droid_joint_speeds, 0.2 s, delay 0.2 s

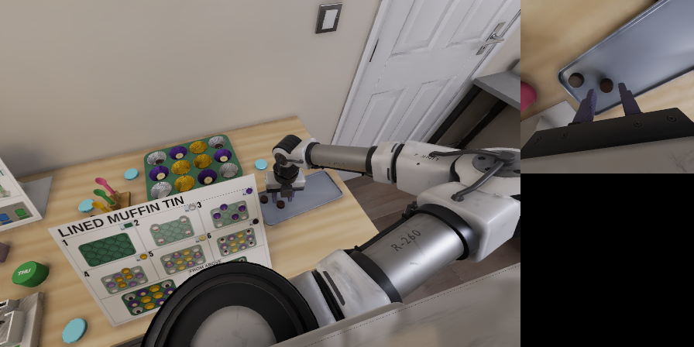R joints 84 104 -114 122 -91 63 -134, 590 -196 46, 0 0 -100, -19 -98 0, 40. Torso joints 685. Base. Head -16 52. Camera 242 -21 669, 59 -17 -79, -28 -96 0

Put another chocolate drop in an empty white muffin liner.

[-0.04, -0.06, -0.07, -0.03, -0.08, -0.03, 0.04, 0.64, 0.000, 0.000, 0.000, 0.00, 0.00, 0.00]
